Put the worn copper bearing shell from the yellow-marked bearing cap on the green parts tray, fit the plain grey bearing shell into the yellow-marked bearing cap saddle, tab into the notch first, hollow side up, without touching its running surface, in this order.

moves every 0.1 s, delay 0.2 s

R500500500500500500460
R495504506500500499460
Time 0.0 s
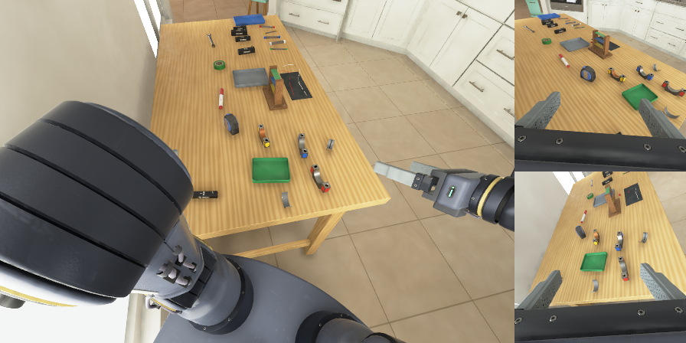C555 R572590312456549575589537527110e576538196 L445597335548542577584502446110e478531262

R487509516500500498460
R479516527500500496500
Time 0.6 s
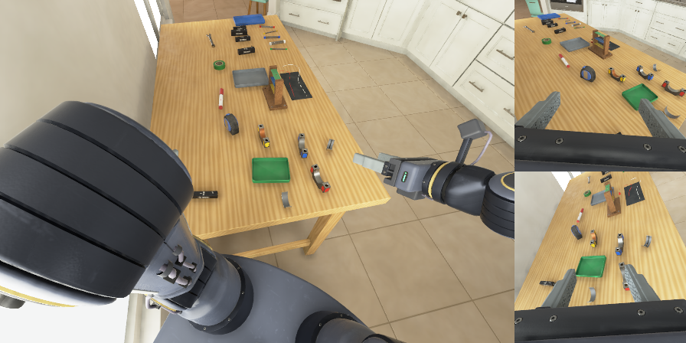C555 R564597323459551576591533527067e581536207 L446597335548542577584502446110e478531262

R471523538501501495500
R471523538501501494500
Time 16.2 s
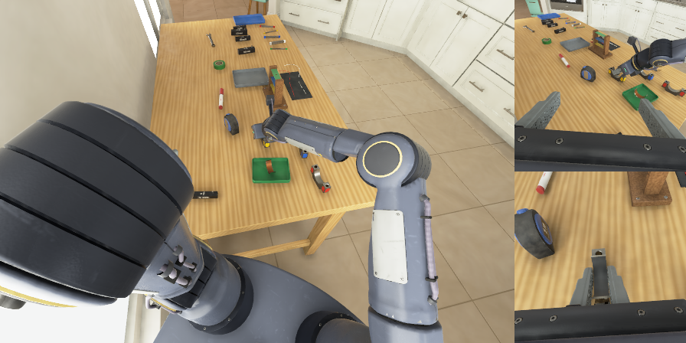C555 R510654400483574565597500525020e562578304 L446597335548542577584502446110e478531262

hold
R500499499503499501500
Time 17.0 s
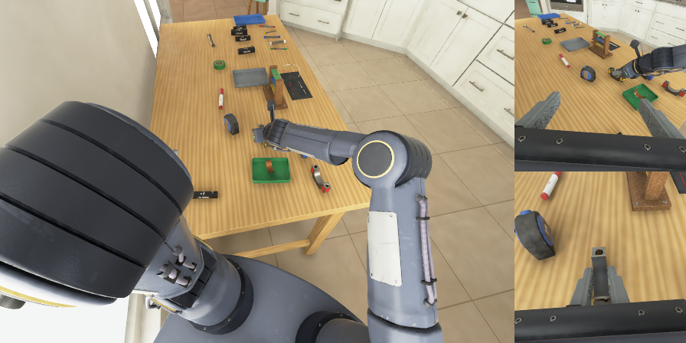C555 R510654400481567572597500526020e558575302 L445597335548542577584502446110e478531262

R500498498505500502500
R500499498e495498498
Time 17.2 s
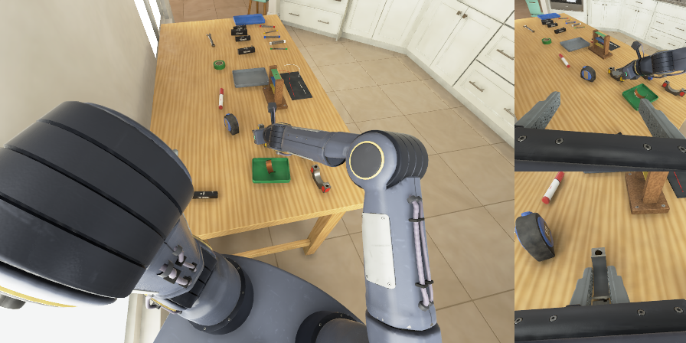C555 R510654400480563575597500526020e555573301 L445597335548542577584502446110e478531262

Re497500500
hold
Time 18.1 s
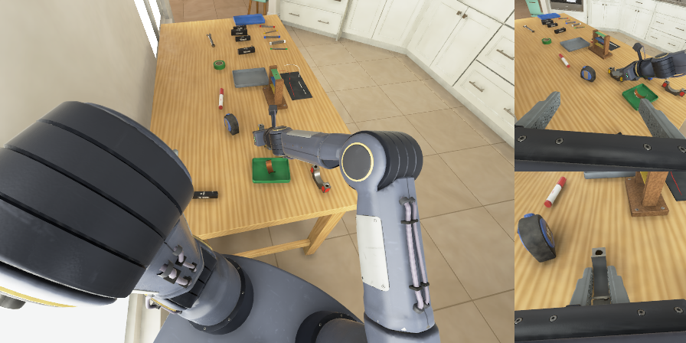C555 R510654400480561577597500526020e551571300 L446597335548542577584502446110e478531262

hold
R500500499
hold
R500501499
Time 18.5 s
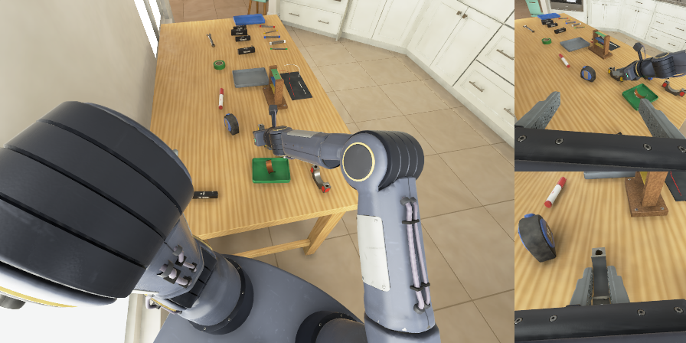C555 R510654400480561577597500526020e551571300 L446597335548542577584502446110e478531262

R501501499
R501501499
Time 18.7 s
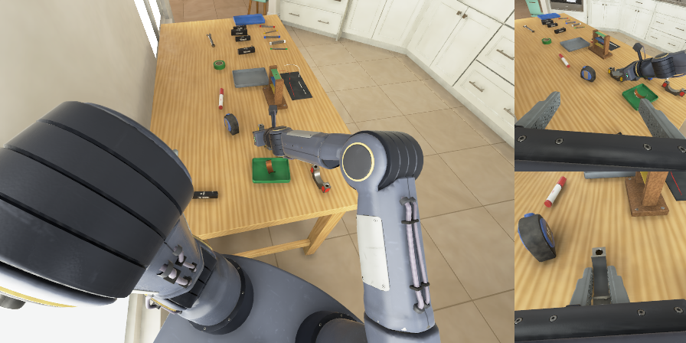C555 R510654400480561577597500526020e551571300 L446597335548542577584502446110e478531262

R501501499
R501501500498501499500e512507505
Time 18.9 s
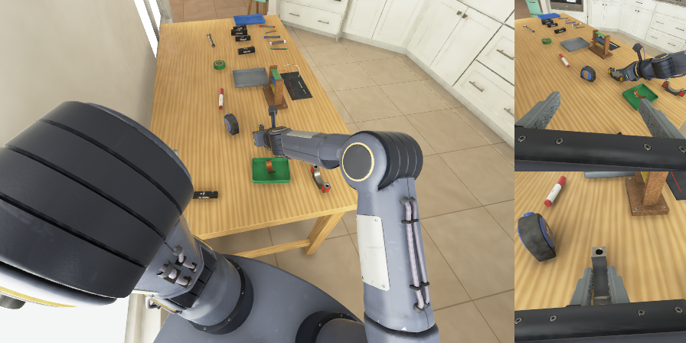C555 R510655400480561577597500526020e552571300 L446597335548542577584502446110e478531262

R501501499494501498500e524513508
R501503497491500498500
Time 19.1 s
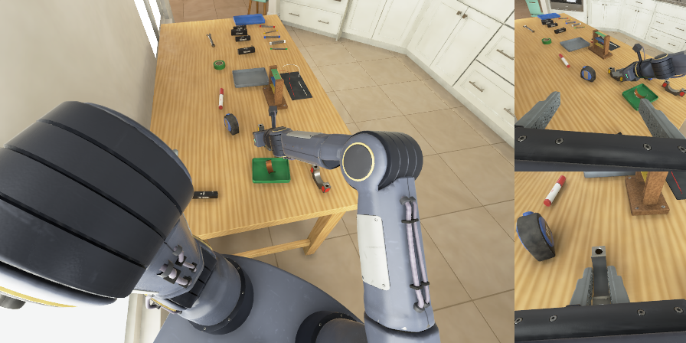C555 R510655400480561577597500526020e552572300 L446597335548542577584502446110e478531262

R501503496490499498500
R500501497494499498500
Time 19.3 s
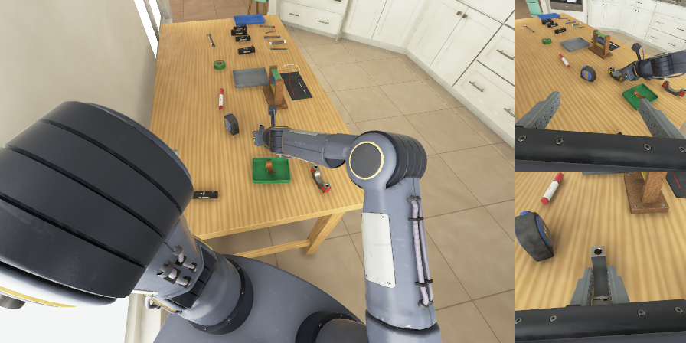C555 R510655400481564574597500524020e557574302 L446597335548542577584502446110e478531262

R500500498
R500500498
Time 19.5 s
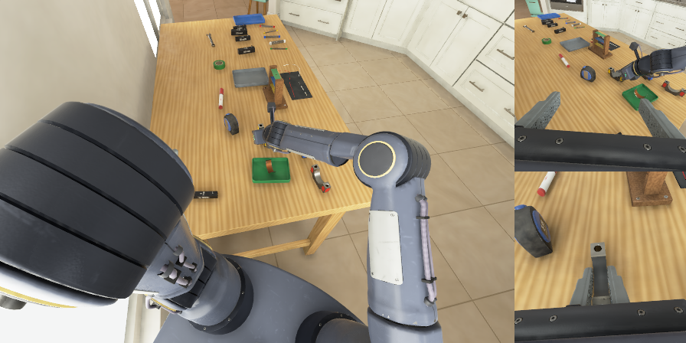C555 R510656400482570569597500525020e561577303 L446597335548542577584502446110e478531262

hold
hold
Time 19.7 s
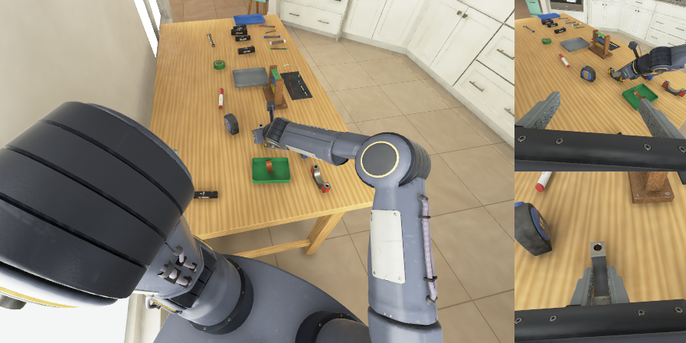C555 R510656399482571568597500525020e561578304 L445597335548542577584502446110e478531262

R501499499500500500514
hold
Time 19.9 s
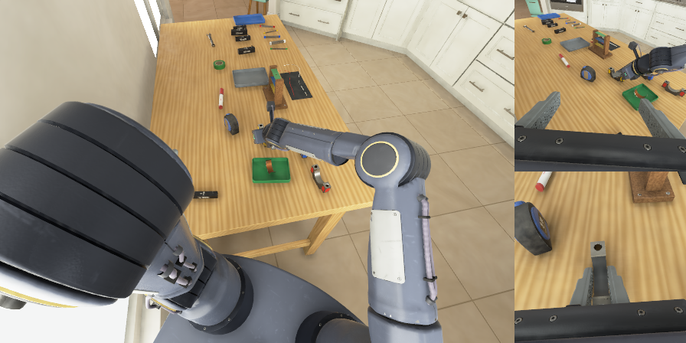C555 R510657399482571568597500525020e561578304 L445597335548542577584502446110e478531262

hold
hold
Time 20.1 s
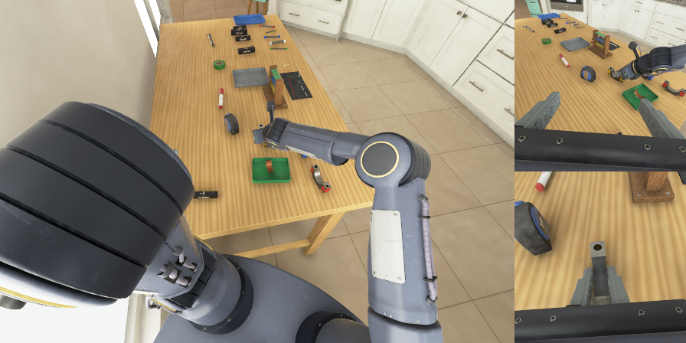C555 R510657399482571568597500525020e561578304 L446597335548542577584502446110e478531262

hold
hold
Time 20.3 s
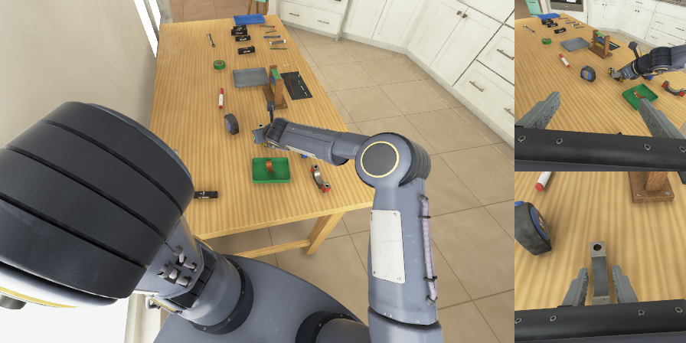C555 R510657399482571568597500525034e561578304 L446597335548542577584502446110e478531262

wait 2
R501485494500500500526
R503470488
R505461480
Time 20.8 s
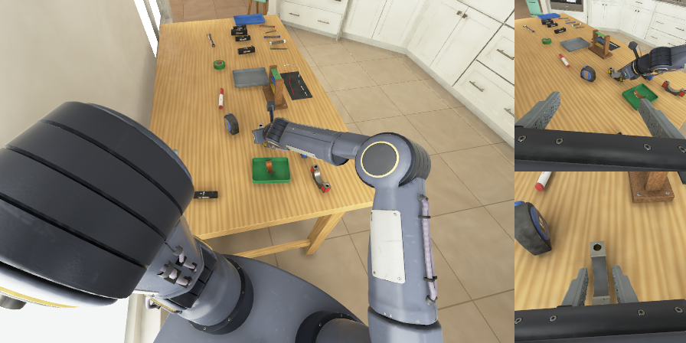C555 R510657399482571568597500525034e561578304 L445597335548542577584502446110e478531262

R507460475
R507465476
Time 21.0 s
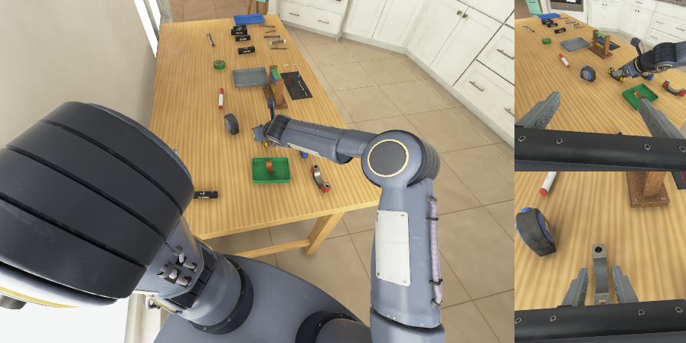C555 R510650397482571568597500525034e563574301 L446597335548542577584502446110e478531262

R505474481
R503488489
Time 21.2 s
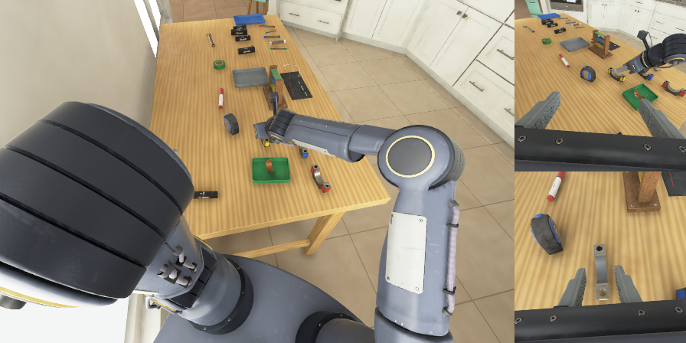C555 R512642392482571568597500525046e566567297 L445597335548542577584502446110e478531262

R501496496
hold
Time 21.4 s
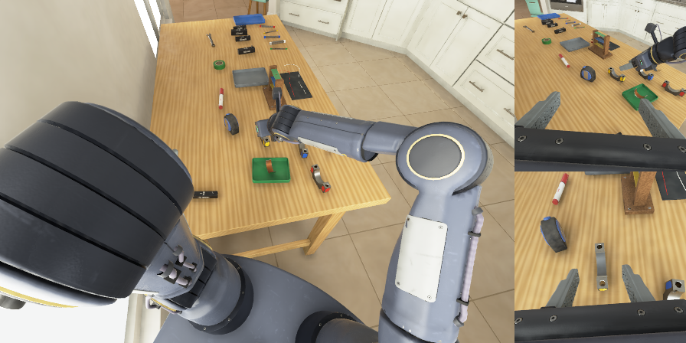C555 R513637389482571568597500525060e568562293 L445597335548542577584502446110e478531262

hold
hold
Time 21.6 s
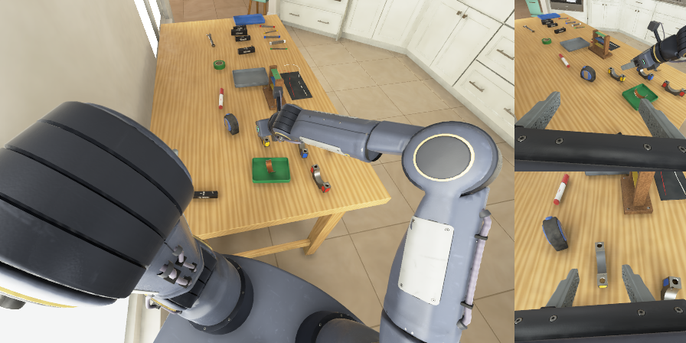C555 R513635387482571568597500525060e569561292 L446597335548542577584502446110e478531262

hold
hold
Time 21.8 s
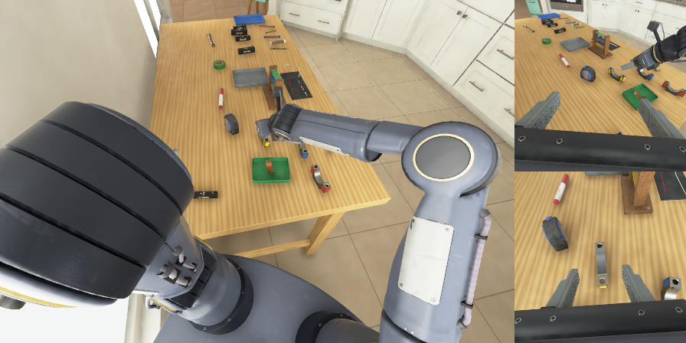C555 R513635387482571568597500525060e569561292 L446597335548542577584502446110e478531262

hold
hold
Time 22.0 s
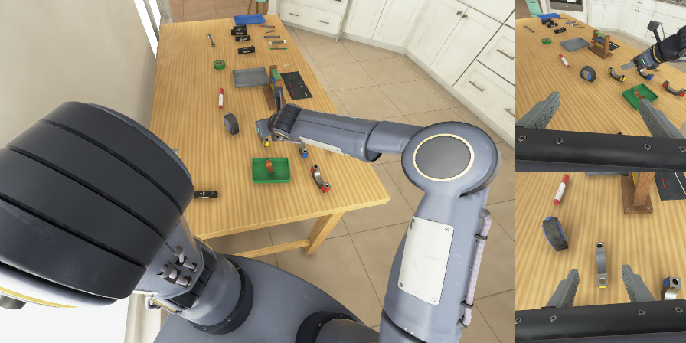C555 R513635387482571568597500525060e569561292 L445597335548542577584502446110e478531262

hold
hold
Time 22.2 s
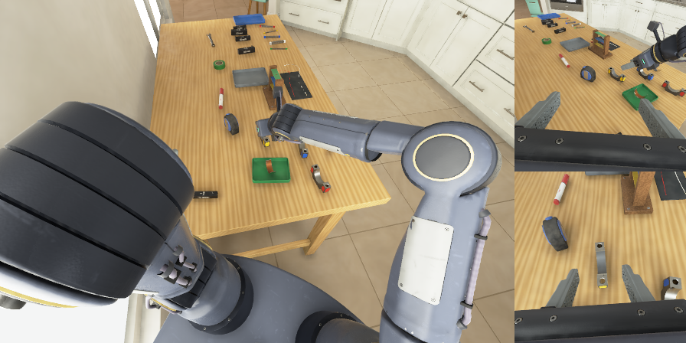C555 R513635387482571568597500525060e569561292 L445597335548542577584502446110e478531262

hold
hold
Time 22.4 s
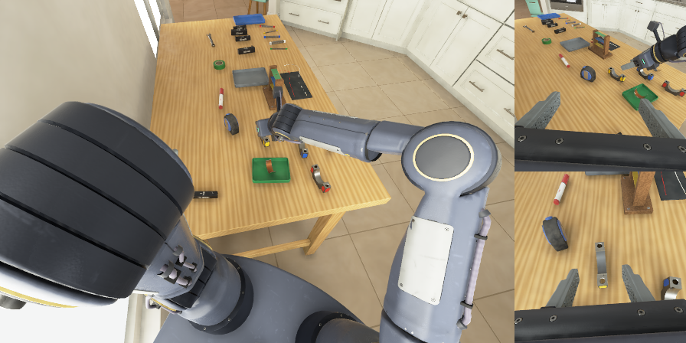C555 R513635387482571568597500525060e569561292 L445597335548542577584502446110e478531262

done
